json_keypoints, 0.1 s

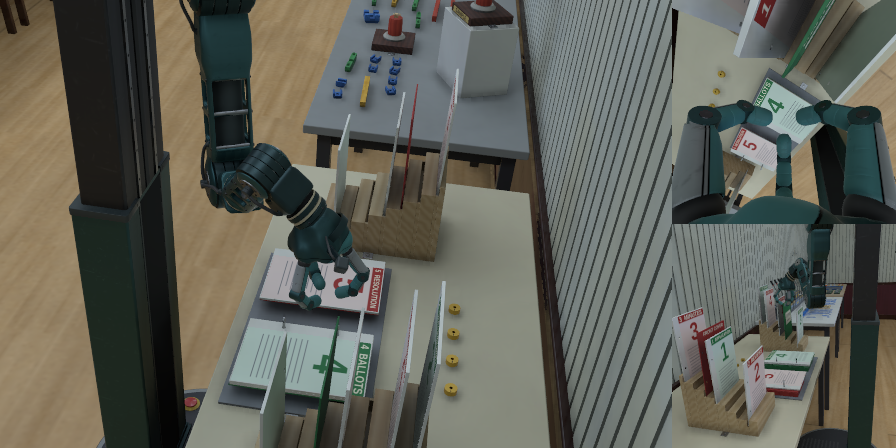R 314 -246 1046, 14 -1 -99, -99 -3 -14, 31, tips 0 -23 136, 21 12 137, -21 12 137. Base. Camera 445 -1264 1900, -10 82 -57, 99 16 6
{"arm": {"points": [296.6, -244.8, 1165.1, 338.8, -245.7, 1049.9, 288.7, -247.0, 1042.7], "thumb": [0.0, -23.3, 136.2], "index": [20.6, 11.9, 136.9], "middle": [-20.6, 11.9, 136.6]}, "base": [0.0, 0.0, 0.000]}

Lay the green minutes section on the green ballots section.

{"arm": {"points": [254.8, -298.8, 1182.5, 313.7, -300.8, 1075.0, 265.2, -301.7, 1060.3], "index": [20.6, 11.6, 137.0], "middle": [-20.7, 12.2, 135.8]}, "base": [-0.1, 0.0, 0.000]}
